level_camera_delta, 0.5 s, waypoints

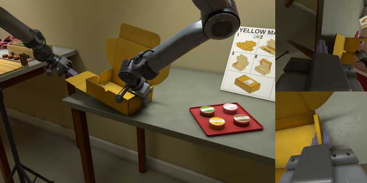R 1 505 1040, 22 82 52, 77 18 -61, 13. L -320 491 1299, 75 67 0, 59 -66 -48, 0. Base. Camera 532, -2 41 91, 100 5 0

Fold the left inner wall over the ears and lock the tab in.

R500506500501500497495 L536491470492502495541 B500500500
